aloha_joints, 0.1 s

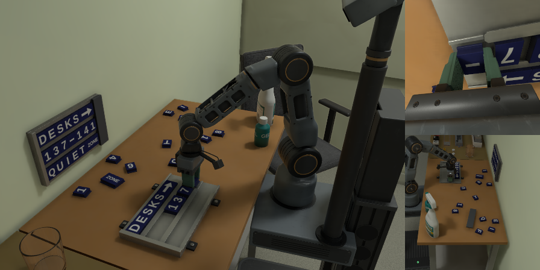R joints -23 6 122 0 51 29, 388 139 32, 1 1 -100, 11 99 1, 33. Torso joints 467. Base. Camera 111 970 690, 24 -84 -49, -96 -27 0
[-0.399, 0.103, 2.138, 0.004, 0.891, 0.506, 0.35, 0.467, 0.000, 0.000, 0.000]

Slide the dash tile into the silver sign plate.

[-0.399, 0.112, 2.144, 0.005, 0.875, 0.505, 0.26, 0.467, 0.000, 0.000, 0.001]
